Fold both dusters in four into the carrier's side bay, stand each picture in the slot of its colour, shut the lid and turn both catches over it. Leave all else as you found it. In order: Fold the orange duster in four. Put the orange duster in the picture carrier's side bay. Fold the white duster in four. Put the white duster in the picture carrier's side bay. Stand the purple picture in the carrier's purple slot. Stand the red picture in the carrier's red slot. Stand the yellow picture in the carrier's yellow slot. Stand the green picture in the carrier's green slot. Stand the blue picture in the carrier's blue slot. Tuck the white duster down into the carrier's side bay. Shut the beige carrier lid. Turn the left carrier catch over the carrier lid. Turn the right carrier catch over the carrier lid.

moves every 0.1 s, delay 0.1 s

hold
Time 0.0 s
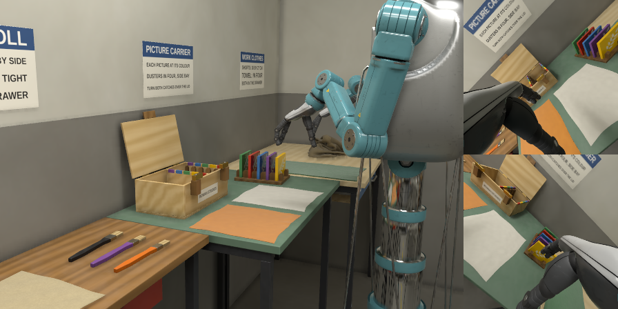C510 R593561688500600500409500542096t515488623i521606624m504606625e688519676 L552557615500600500591500458096t515512623i521394624m504394625e586544541

Le494499498
Le484498496
Le479497495
hold
hold
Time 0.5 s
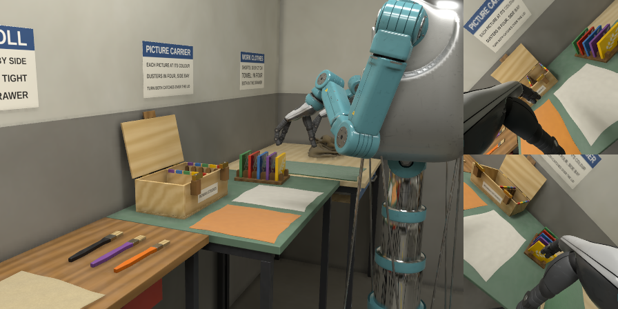C510 R593561688500600500409500542096t515488623i521606624m504606625e688519676 L552557615500600500591500458096t515512623i521394624m504394625e581543540

hold
B502499500
B511495501
B526489501
B538484502
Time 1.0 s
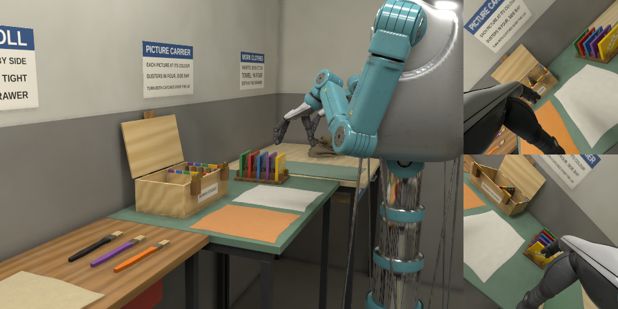C510 R591560690500600500409500542096t515488623i521606624m504606625e686519678 L550557617500600500591500458096t515512623i521394624m504394625e578543541

B541482502
B535484502
B522490501
hold
hold
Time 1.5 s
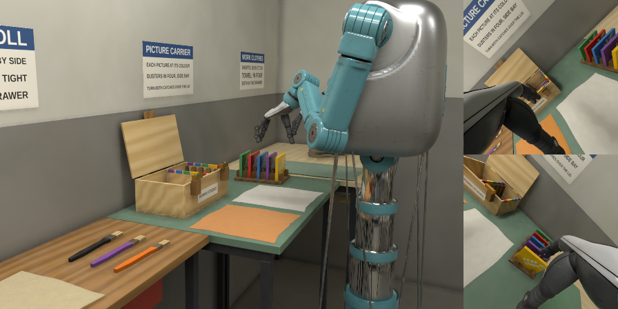C510 R577561705500600500409501541096t515488623i521606624m504606625e672519694 L536557632500600500591500459096t515512623i521394624m504394625e565543556

hold
hold
hold
hold
hold
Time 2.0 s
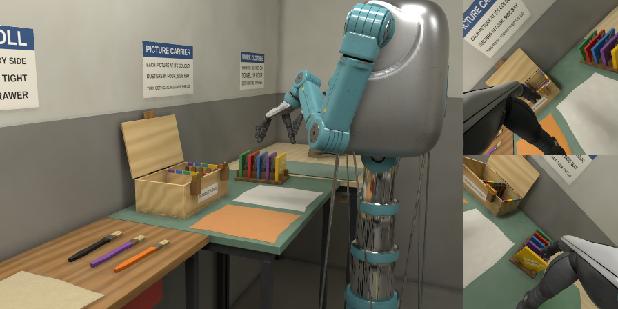C510 R578561704500600500409500541096t515488623i521606624m504606625e673519693 L537557631500600500591500459096t515512623i521394624m504394625e566543556

R487501478t500501501i500499501m500498500 L491502483t500499500i500501500m500502500
R473503457t500507501i500493501m500493500 L481505467t500493501i500507501m500507500
R466503446t500511501i500488501m500488500 L476506458t500489501i500512501m500512500
R467503445t500514501i500486501m500488500 L476506457t500485501i500514501m500512500
R468502446t500513500i500488500m500488500 L477505459t500487500i500512500m500512500
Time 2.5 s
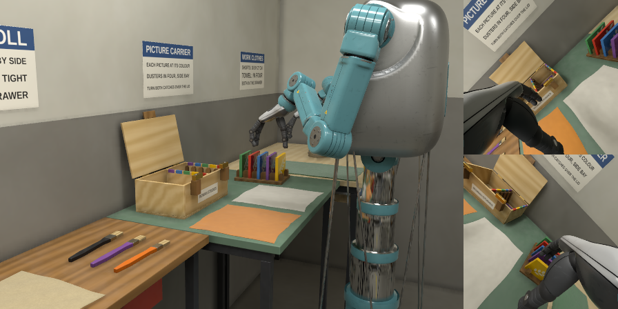C510 R567562687500600500409500541084t515497624i521596626m504597625e662529689 L529559617500600500591500459085t515503624i521404625m504403625e564544545

R468503447t500512500i500489500m500488500 L478505460t500488500i500511500m500512500e493495457
R467503447t500502500i500501500m500499500 L477506459t500496500i500501500m500501500
R467503446t500510500i500495500m500497500 L476506459t500486500i500508500m500505500
R467503446500501501500t500502500i500498500m500498500 L477506459t500496500i500504500m500504500
R468503447t500504500m500495500e458508469 L478506459t500492500i500505500m500504500
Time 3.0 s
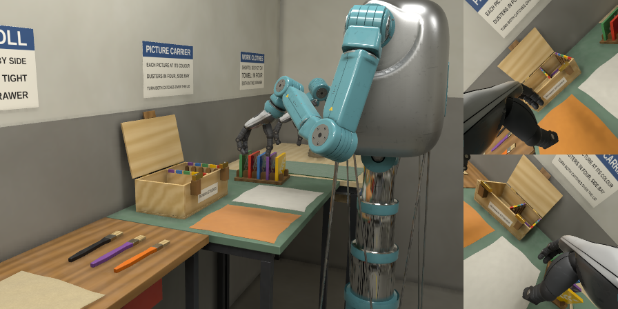C510 R551564661500600500409500541064t515508624i521587626m504588625e638543672 L518562598500600500591500459061t515490625i521415626m504412625e561541523

R468503447m500499500e457503476 L478506459500501501500t501482497i500512499m500509499
R468503447t500512499i500493499m500497499e459500472 L477505459t500503500i500499500m500502500
R467503447t500501500i500498500m500498500e463497465 L477505459500500500500i500497500
R468503447t500506500i500496500m500496500e462493469 L477506459
R469503448t500494500i500502500m500499500e458488481 L478506461
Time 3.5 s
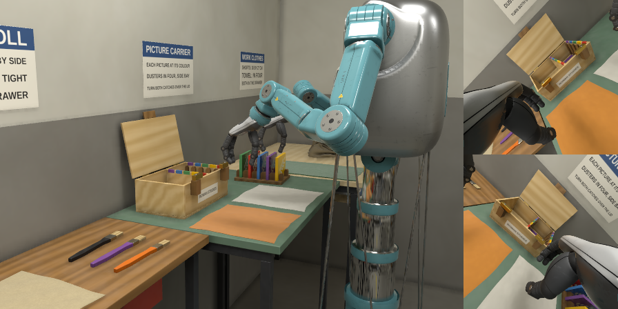C510 R532565630500600501409500542049t515517624i521580625m504582625e616545655 L505565574500600500591500458050t515485624i521420626m504419625e561532502

R472503454e457484490 L480505466
R482502471e470487496 L487503478
R492501487t500498500e485493501 L494501489
L499500497
R500500500 L500500499
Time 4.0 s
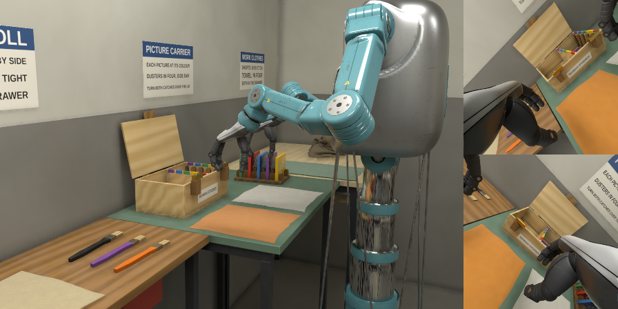C510 R522566614500600501409499542054t515512624i521581625m504582625e599539649 L498567562500600500591500458054t515488624i521419626m504419625e561524491

hold
hold
hold
R500502501e497500504 L500502501
R500507500e492502511 L500507501e501507500
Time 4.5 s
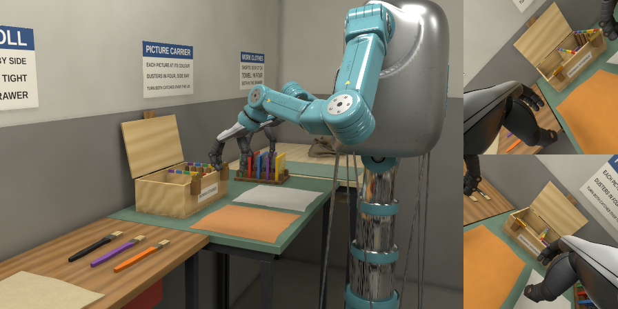C510 R522567614499600500409499542054t515512624i521581625m504582625e599539650 L498567561500600500591500458054t515488624i521419626m504419625e561524490

R500514500e487507516 L500514500e501515501
R499520500e485512518 L500521500e502522501
R500525501e486514517 L500526500e503525502
R500527500e488514514 L500526500e503525502
R500524500e491516509 L500523500e502523501
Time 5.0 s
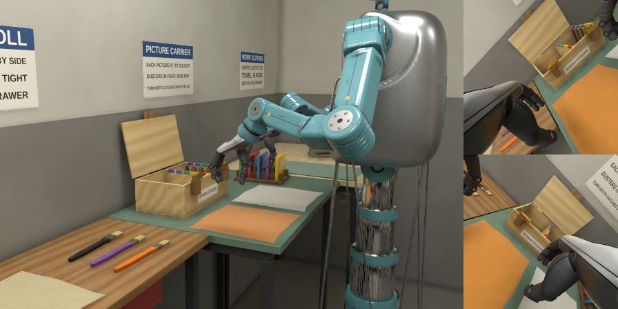C510 R522577614499600500409499542054t515512624i521581625m504582625e593543657 L498577562500600500591500458054t515488624i521419626m504419625e562532491

R500521500e495519505 L500521500e501522501
R500520500e497521502 L500521500e501522501
R500522500e498522501 L500522500e501522501
R500521500e498522500 L500521500e501522501
R500520500e498522500 L500520500e501522501
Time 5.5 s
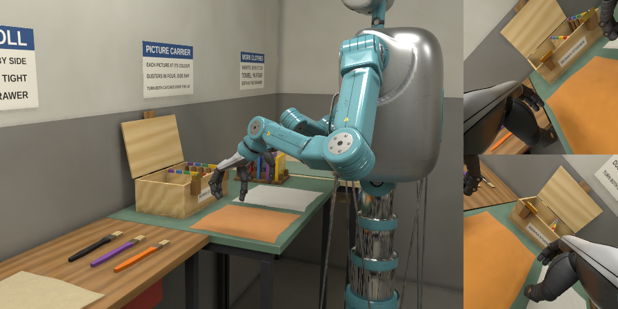C510 R522589614499600500409499542054t515512624i521581625m504582625e590553660 L498589561500600500591500458054t515488624i521419626m504419625e563544492

R500519500e498522500 L500520500e501522501
R500520500e498522500 L500520500e501522501
R500519500e497522501 L500518500e500521500
R500514500e496521501 L500514500e499520500
R500507500e497513500 Le500513500
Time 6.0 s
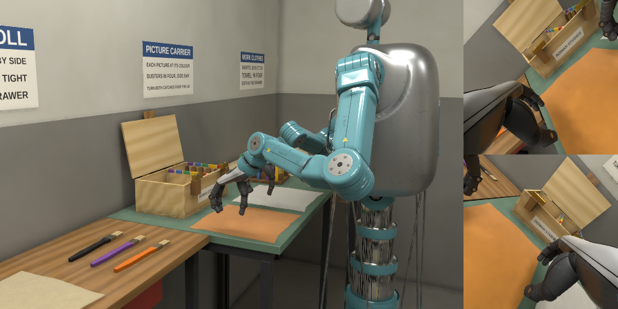C510 R522598614499600500409499542054t515512624i521581625m504582625e589565661 L498598562500600500591500458054t515488624i521419626m504419625e563556492

hold
R500499500
hold
hold
hold
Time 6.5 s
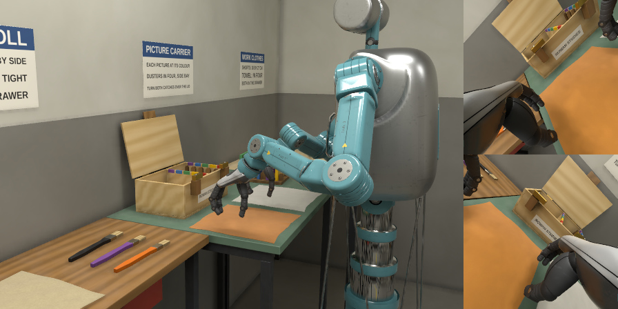C510 R522599614499600500409499542054t515512624i521581625m504582625e588568661 L498599562500600500591500458054t515488624i521419626m504419625e563559492

R500506500 L500505500
R500510500 L499509500
R500510500 L499509500
R500507500 L500507500
hold
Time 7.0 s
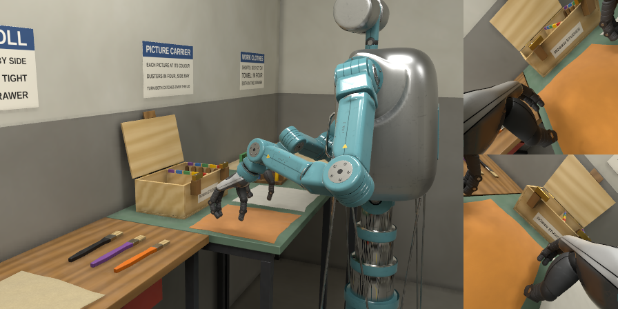C510 R522603614500600500409499542054t515512624i521581625m504582625e589569661 L498602562500600500591500458054t515488624i521419626m504419625e564560493

hold
hold
R503518498 L501519498500501501500
R506534497 L503535496
R505530498 L503530497
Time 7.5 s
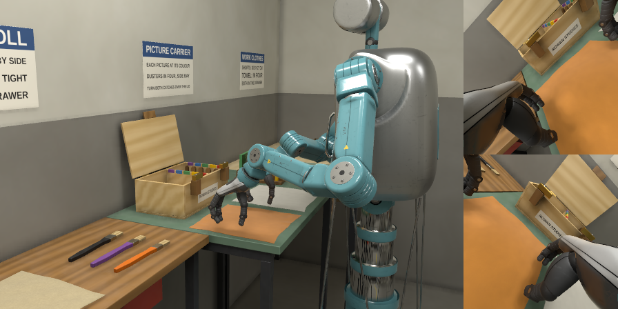C510 R523608614500600500409500542054t515512624i521581625m504582625e590569660 L498608561499600500590501457054t515488624i521419626m504419625e565560493

R502515499 L501514499
L501506500
hold
R500505500501500500500m500500501 Lt501499500
hold
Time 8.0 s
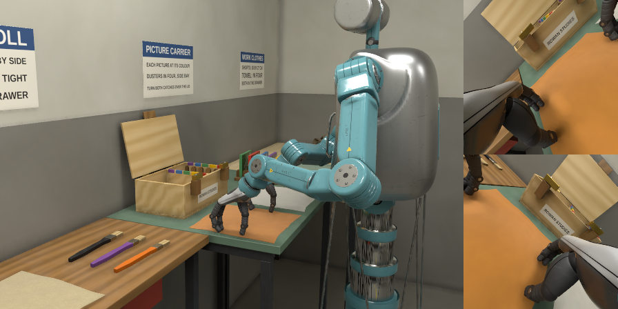C510 R524613613499600500409499542054t514512624i521581625m504581625e593571660 L499612561499600500590501457054t514488624i521419626m504419625e568562494

hold
Rt501506500i500495500m500495500 L500505499t501494500i500505500m500505500
R500504500 L500504499t501495500
Ri500495500m500495500 Li500505500m500505500
R500504501i500495500m500495500 Lt500495500i500505500m500505500
Rt501505500i500495500m500495500 Li500505500m500505500
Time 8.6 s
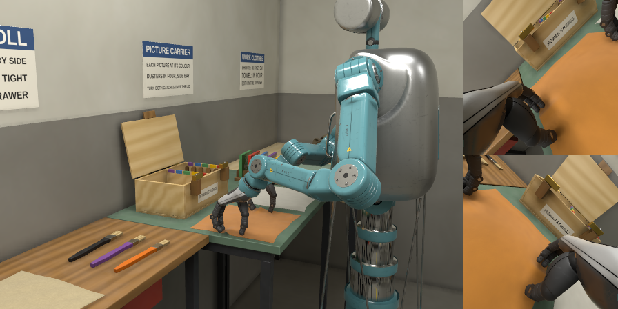C510 R524613613499600500409499542048t514514624i521577625m504577625e593571659 L499612561499600500590501457049t515487624i521423626m504423625e568562494

Ri500495500m500496500 Li500506500m500505500
Ri500495500m500496500 Lt501495500i500506500m500505500
Rt501505500i500495500m500496500 Li500506500m500505500
Ri500495500m500496500 Lt501495500i500506500m500505500
Rt500505500i500495500m500496500 Lt500495500i500506500m500505500
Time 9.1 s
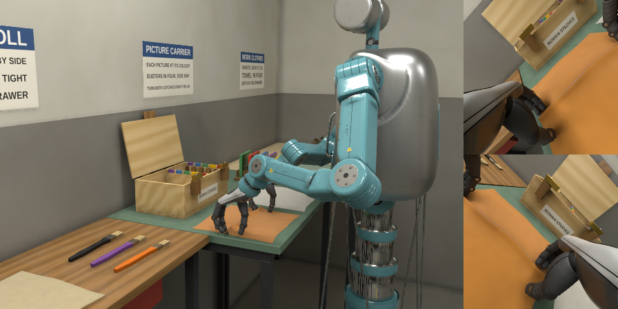C510 R524613613499600500409499542039t515516624i521570625m504571625e593571659 L499612561499600500590501457039t515484624i521430626m504430625e568562494

Rt500505500i500495500m500496500 Lt500495500i500506500m500505500
Rt500505500i500495500m500496500 Lt500495500i500506500m500505500
Rt501505500i500495500m500496500 Lt500495500i500506500m500505500
Rt501506500i500495500m500496500 Lt501495500i500506500m500505500
Ri500495500m500496500 Lt501494500i500507500m500505500
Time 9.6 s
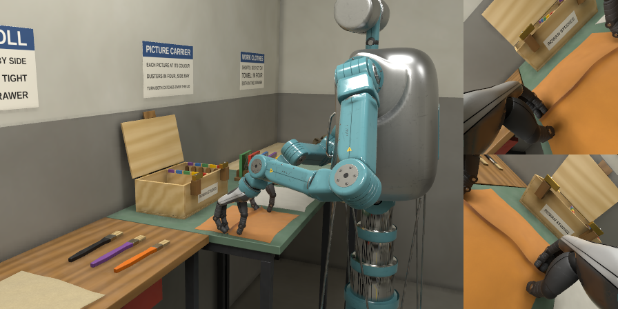C510 R524613613499600500409499542028t515519624i521562625m504564625e593571659 L498612561498600500590502457025t515479624i521439626m504439625e568562494

R500504501t500506500i500495500m500496500 L501504499t501494500i500507499m500505500
R500503501t500506500i500494500m500496500 Lt500494500i500507499m500505500
Rt500506500i500494500m500496500 L500503499t500494500i500506499m500505500
R500502501t500506500i500494500m500496501 L500502500t500494500i500505500m500505500
Rt500506500i500494499m500496500 Lt500494500i500504499m500505500
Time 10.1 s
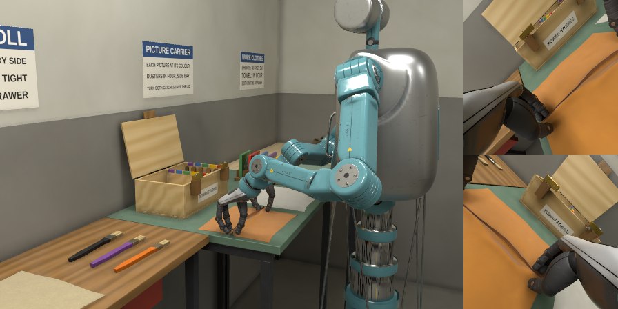C510 R524612613499600500409499542015t515525624i521554626m504558625e593571659 L499612561499600500590501457010t515473624i521448625m504446625e568561494

R500501501t500506500i500494498m500495500 L500501500t500494500i500504499m500505500
Rt500506500m500495500 Lt500494500m500504500
Rt500506500m500495500 L499500500t501493500
R500500500t500506500m500495500 Lt501496499i500501500m500501499
R500496500t500507500m500495500 L500497500t501484495i499508496m500505497
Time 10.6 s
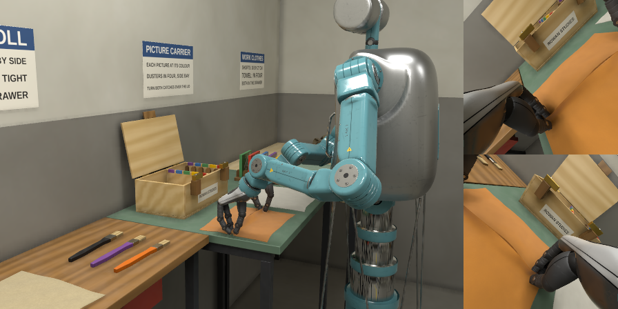C510 R524612613499600501409499542002t515532625i521548625m504551625e593571660 L499612561499600500590501457001t515468625i521451625m504452626e568562494

R500490500t500505499i500499500m500498499e496497503 L500490499t503473490i498517493m501509495
R500474500t501515495i499493497m500495497e491495503 L500473500t504466485i497522489m501512494
R500461500t503527489i498484493m501491495e489493502 L500461500
R500468500t504535484i497479490m501488494 L499469500
R500485500 L500485500
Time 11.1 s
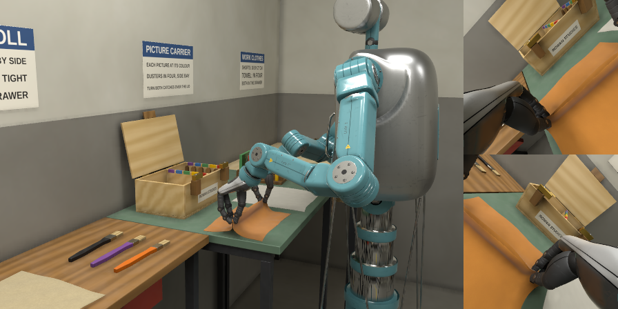C510 R524602613499600501409499542000t515535625i521549625m504548625e590569660 L499602561499600500590501457000t515465625i521451625m505454625e565559492

R500496500i498479489 L500496500
hold
Rt504536484 Lt504467485
L500500500
hold
R504492500495500500500 L503492498501500496500
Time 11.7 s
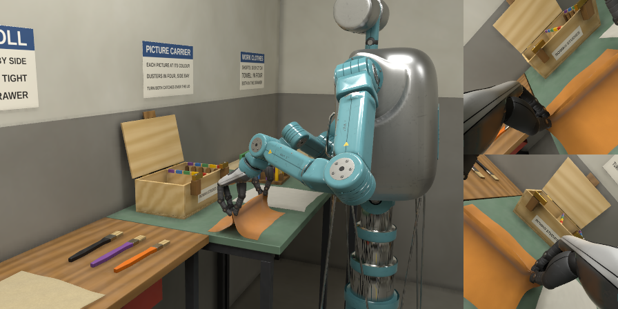C510 R524598613499600501409499542000t516535625i522549625m506548626e589568660 L499598561499600500590501457000t515465625i521451625m505454625e564558491

R512477499487499500500 L509477496502500488500
R518467498482499501500 L515466494503501484500
R520463498481499501500 L518462494503501483500
R520463497482499501500e510505507 L518462493502501484500
R519463496484499501500e506503504 L518462493502502486500
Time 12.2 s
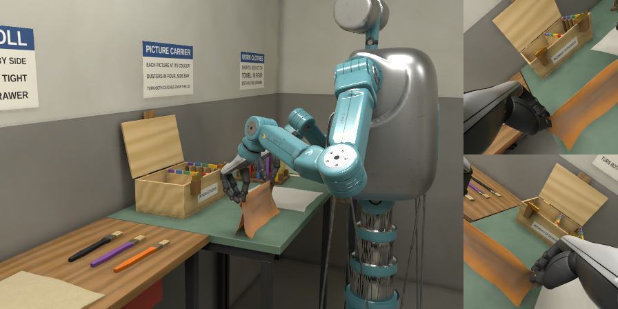C510 R530586611498598478409507540000t516535625i522548625m506548626e594571664 L505586559518598504589486456000t515465625i521451625m505454625e558551487

R507479500493499500500 L507479498501501493500
R487507506506500499500 L488506507499500504500
R471528510514501498500 L473528513498499511500
R467536512516502498500 L469536515498499513500
R468538513515501499500 L471538515498499513500
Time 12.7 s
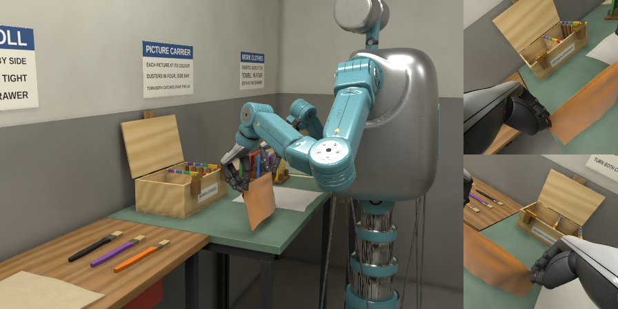C510 R529582612499597474409509540000t516535625i522548625m506548626e592570665 L504582560522598504588482456000t515465625i521451625m505454625e553550488

R470539512514500500500 L472539515498499513500
R471538512513500501500 L473538514498499512500
R472535512511501502500e490494497 L473536514499500511500
R473532512508501503500 L474532513501500509500
R475530512505500505500 L476529511502500508500
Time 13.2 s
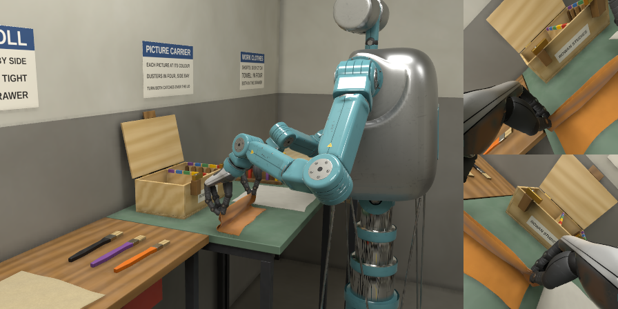C510 R515600619500600497409501542000t516535625i522548625m506548626e586566663 L490600567503600501590497457000t515465625i521451625m505454625e553561499

R480523509503499506500t503531486i497483492m499491494 L481522509503500507500t503471487i498518491m500506495
R487511506t501513495i499500499m498505499 L488511506t501488495i500501498m499491500
R492503504501500503500t499491499i500517501m499521500 L492503503501500503500t500509500i500483501m500478501
R494500503501500503500t499483499i500525500m498524500 L493500503501500503500t499518500i500477500m500476501
R494499503501500503500t499479500i499525499m499518499 L493500503501500503500t499521501i499478500m501483500
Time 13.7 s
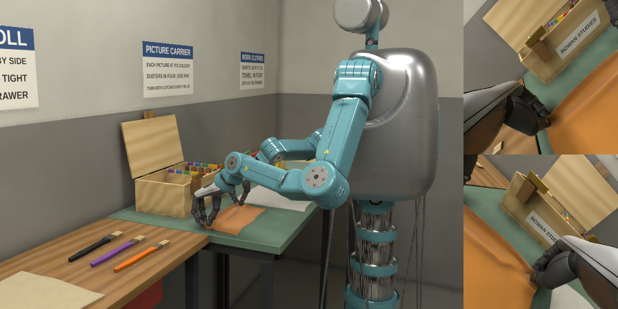C510 R504610624493600504409492542000t516536625i521550625m506551625e584565662 L479610571493600504590508457000t516464624i521449625m503449625e553565505

R494498503501500503500t500488500i499514499m499511499 L494498503501499502500t500512500i500486499m501489499
R496491499501497502500t500497500i500504500m499505500 L498491504501502502500t500503500i500495500
R501479493501492500500 L503479506500508501500m500497500
R505476486500485499500 L508476509499516500500
R507485481500478498500e497494515 L510485510498523499500
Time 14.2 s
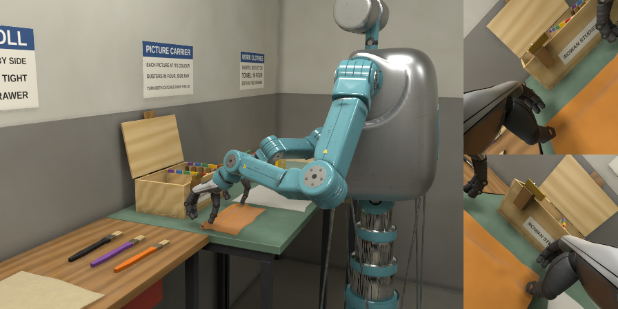C510 R502606624489599505408488537042t515518624i521575625m504575625e584564663 L477606574489599505587513453041t515482624i521425625m504425625e552564505

R507494479501473498500e496493516 L511494512498527499500
R508498477501471498500e496493515 L512498513498528499500
R508499476501471497500 L513499513498529498500
R509500477500471497500 L514499514498529498500
R508499476500471498500 L513499514499529499500
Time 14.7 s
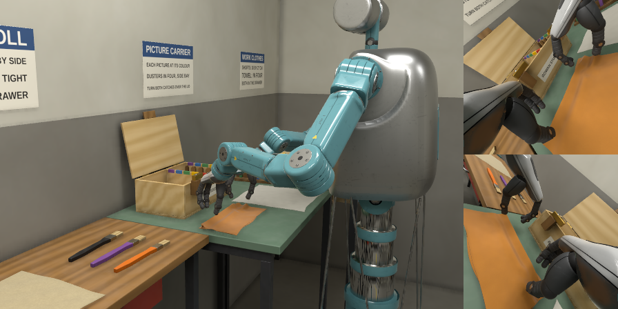C510 R506602613491600502401491491041t515519624i521575625m504575625e582561670 L484602580493600505557509418041t515481625i521425626m504425625e542554499

R508499476500472498500 L513499514499529499500
R508499476500472497500 L513499514498529499500
R509499476500471497500 L514499514498528499500
R509499475501471497500 L514499514498528498500
R508499475501472498500 L513499514498529499500
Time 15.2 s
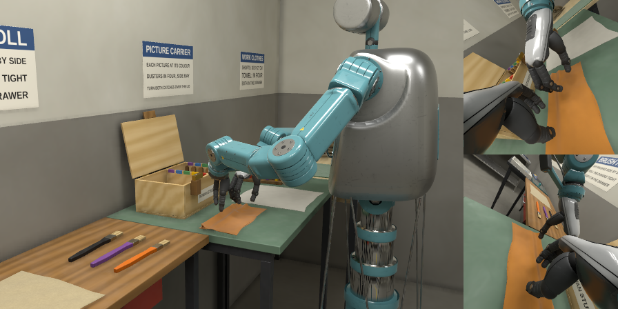C510 R511601600495600500419496442041t515519624i521575625m504575625e576555673 L491602588497600505508505400041t515481625i521425626m504425625e533550503

R508499476500472498500e482482491 L513499514498528499500
R508499477500473497500e480478490 L512500513497527499500
R506499483500479498500e483480490 L510499511498521499500
R503500491500488499500e491488494 L505499506499512500500
R501500496 L502500502
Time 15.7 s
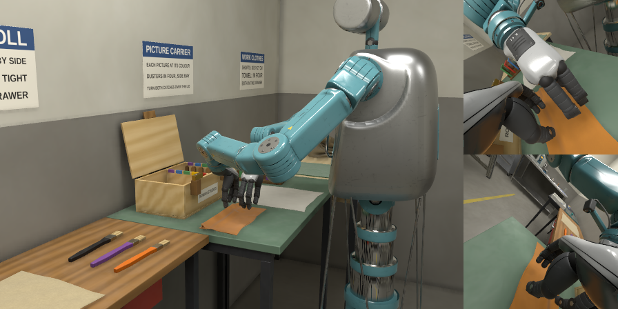C510 R515601588499600500454499411041t515519624i521575625m504575625e567546668 L498601594500600501461501408041t515481625i521425626m504425625e526551515

L501501501500501500500
hold
L500500500
hold
hold
hold
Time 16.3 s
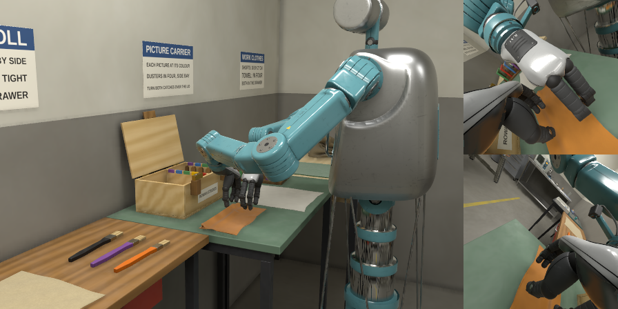C510 R515601587499600499457499409041t515519624i521575625m504575625e566545667 L498601595500600501457501410041t515481625i521425626m504425625e525551516

R491507506500499499500 L490507505499499500500
R482516510500498499500 L481515509499498500500
R484524509500498499500 L483523508499498500500
R491527505 L492527503
R498521501 L498521501
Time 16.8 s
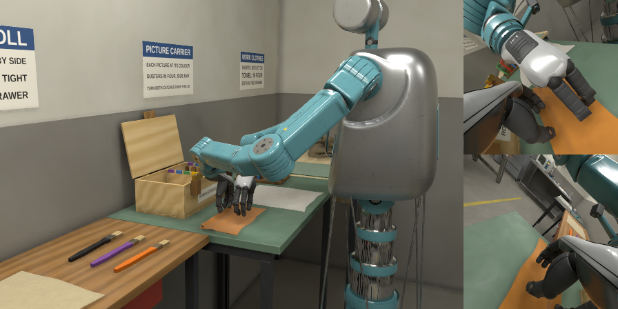C510 R510609590501600499460500409041t515519624i521575625m504575625e566545664 L492608598501600500459500409041t515481625i521425626m504425625e524552522

R500512500 L500512500
L499505500
Rm500499500
hold
Rt501504500i500497500m500498500 Lt500496500i500503500m500502501
Rt500505500i500495500m500495500 Lt500494500i500506500m500504501
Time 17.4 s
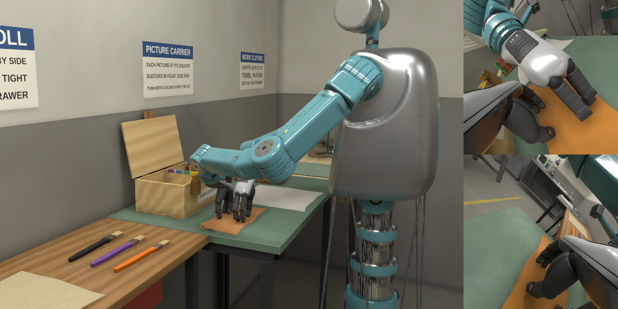C510 R509612590500600499460500409041t515518624i521574625m504575625e567547661 L492612598500600500459500409041t515481625i521425626m504426625e524554524

Lm500504500
Rt500505500i500495500m500495500 Lt500495500i500506500m500505500
Ri500495500m500495500 Lt500495500i500506500m500505500
Rt501504500i500495500m500495500 Lt500495500i500506500
Rt501504500i500495500m500495500 Lt500495500i500506500m500504501
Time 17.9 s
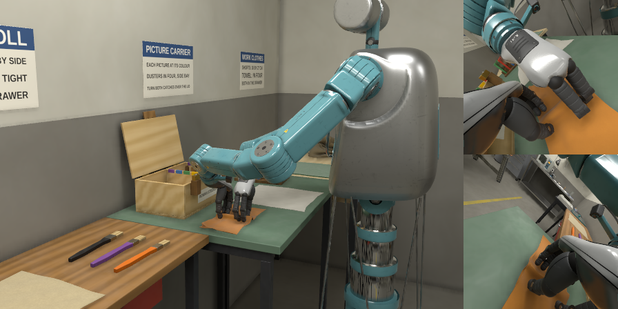C510 R509612590500600499460500408029t514524624i521567625m504567625e567547661 L492612598500600500459500409026t515474625i521434626m504433625e524554524

R500503501t501505500i500495500m500495500 Lt500495500i500506500m500504501
Ri500495500m500495500 Lt500494500i500507500m500505500
Rt500505500i500495500m500495500 Lt500494500i500507500m500505500
Rt500505500i500495500m500495500 Lt500494500i500507500m500505500
Rt500505500i500495500m500495500 Lt500494499i500508499m500505500
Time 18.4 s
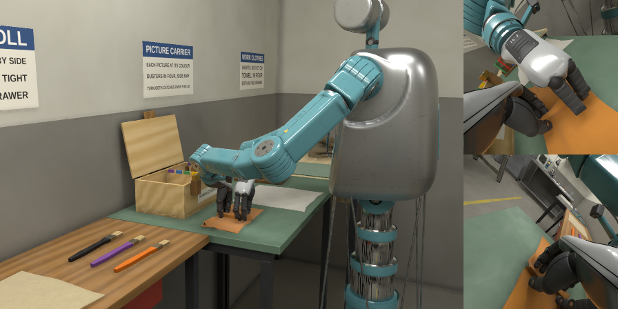C510 R509612590500600499460500408016t515529624i521560625m504560625e567547661 L492612598500600500459500409012t515468625i521442626m504439625e524554524

Rt501505500i500495500m500495500 Lt500493499i500508499m500505500
Rt501506500i500495500m500494500 Lt500497499i500508498m500503499
Rt501506500i500494500m500494500 Lt500496499i500505499m500501500
R500503501t501507500i500494500m500494500 Lt501485495i499509496m500505498
Rt501502499i500493498m501493499 Lt502474490i498516493m500508497
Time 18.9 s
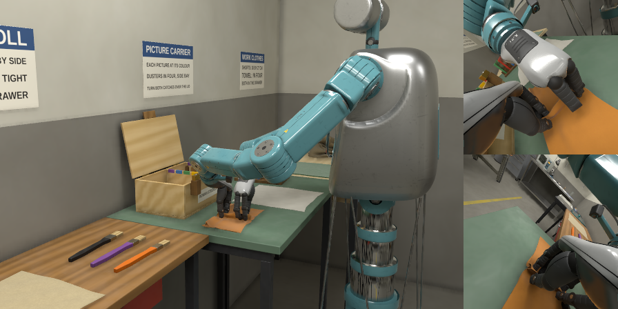C510 R509612590500600499460499408006t515533625i521554626m504554626e567547661 L492612598500600500459500409006t516466625i522449626m504442625e524554524

Rt501510498i499493498m501495498 Lt503466485i497520489m500511495
Rt502523493i498487495m501492496
Rt504534486i498482491m501489493 Li500521490
Rt505537483i498479489m501488493
hold
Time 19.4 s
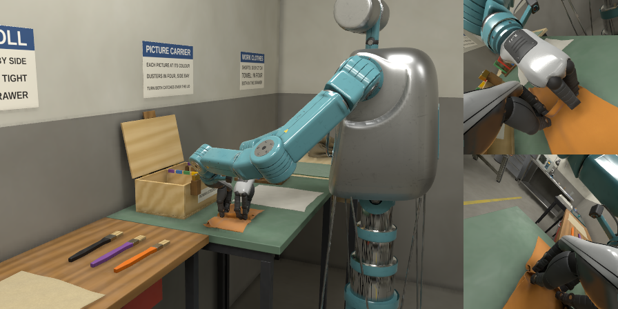C510 R509612590500600499460499409001t513534625i520549625m505551626e567547661 L492612598500600500459500409000t516463624i521449626m504447624e524554524

Lt503468485i497522489m501507497
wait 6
R502503500 L500502499
R502502500 L500501499
R502501500t505535484 L500500499m500508496
R502500500 L499499500
R501500500 L499499500
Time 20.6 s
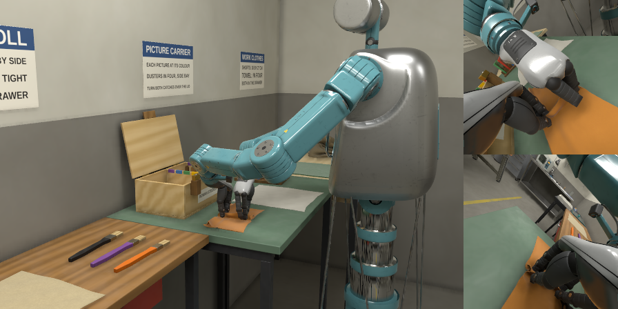C510 R509612590500600499459499409001t515534625i521549625m509551626e567547661 L492612598500600500459500409000t516463625i521449626m504447624e524554524

R501499500 L499498500
hold
R501499500 L500498500
R500497500 L500495500
R500490500 L500490500
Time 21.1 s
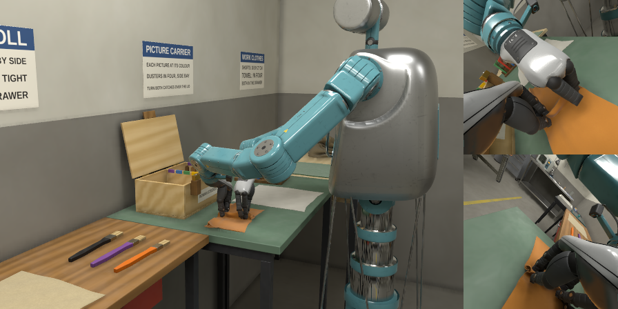C510 R509611590500600499460500409001t515534625i521549625m509551626e567547662 L492611598500600500459500409000t516463625i521449626m504448624e524554524

R500474500 L499474500
R500461500 L500461500
R500468500 L500468500
R501485500 L500485500
R500496500
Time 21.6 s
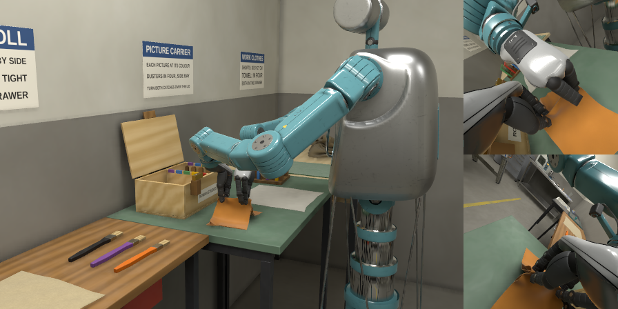C510 R509598590500600500459500409001t515535625i521549625m509551626e564542666 L492599598500600500459500409000t516463625i521449626m504448624e522550521

L500499500
hold
L500500500
hold
hold
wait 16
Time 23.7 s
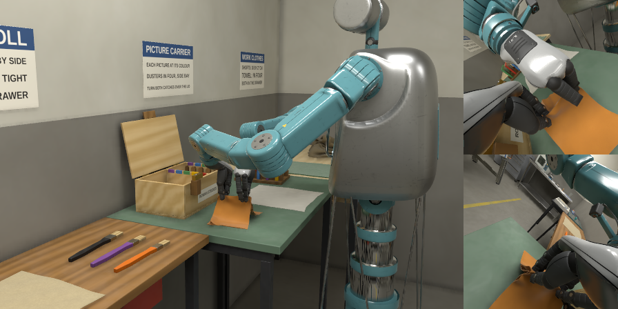C510 R509597590501600499460500409001t515535625i521549625m509551626e564542666 L492597598500600500459500409000t516463625i521449626m504448624e522550521

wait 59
R500498498 L499497498
R496485490e492489494 L496485490
R492471481e485477488 L492471481
R490464476501500500500e483470483 L490464477
R491463475e486473480 L490464476
R491463476e488475478 L490464476
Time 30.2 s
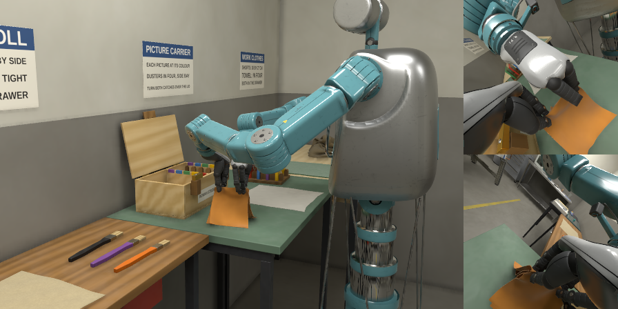C510 R506588584501600500460500409001t515535625i521549625m509551626e559534662 L489587591500600500459500409000t516463625i521449626m504448624e521545516

R492468480e490473482 L491468480
R500492499e496487503 L499492500
R509519521e505508524 L509519521
R514535533 L514534532
R514537532 L514537532
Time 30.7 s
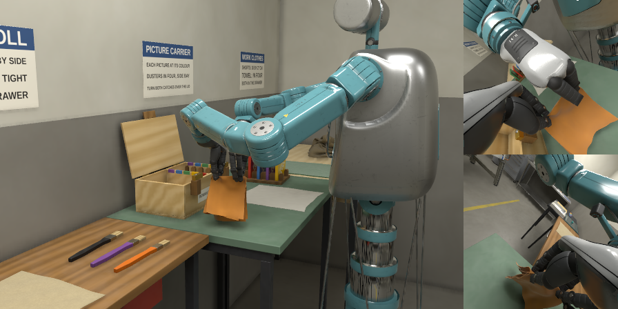C510 R505580580501600501459501409001t515534625i521549625m509551626e556527660 L488580587500600500459500409000t516463625i521449626m504448624e519542513

R514538529 L513538530
R513537529 L513537529
R513535529501500499500 L513535529501500500500
R513533528502500499500 L512532528502500499500
R512529526504500498500 L511529526504500499500
